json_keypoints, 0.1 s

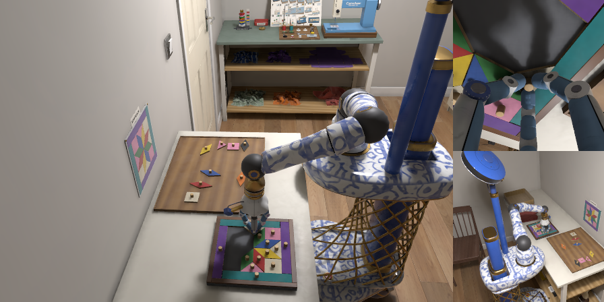R 402 356 833, 0 0 -100, 3 -100 0, 10, tips 0 -13 146, 12 6 147, -11 6 147. Base. Camera 377 1150 1717, 10 -80 -59, -99 -9 -5
{"arm": {"points": [402.5, 356.8, 953.2, 401.9, 371.2, 833.1, 402.7, 341.3, 833.2], "thumb": [0.0, -12.6, 146.4], "index": [11.7, 6.3, 146.7], "middle": [-11.5, 6.2, 146.6]}, "base": [0.0, 0.0, 0.000]}

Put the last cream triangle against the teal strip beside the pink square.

{"arm": {"points": [402.5, 357.0, 953.9, 401.9, 373.0, 833.8, 402.8, 339.9, 834.0], "thumb": [0.0, -14.1, 146.4], "index": [13.1, 6.9, 146.7], "middle": [-13.5, 7.1, 146.6]}, "base": [0.0, 0.2, 0.000]}
